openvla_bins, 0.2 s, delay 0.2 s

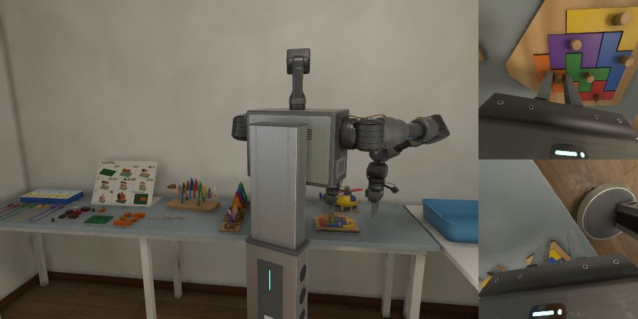R 639 253 1514, 2 98 21, -56 18 -81, 33. L 507 302 1761, 2 98 21, -43 20 -88, 23. Base. Camera 1450, -2 -98 -21

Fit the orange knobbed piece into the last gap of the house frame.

128 128 128 128 128 128 76 127 118 125 128 128 128 54 128 128 128
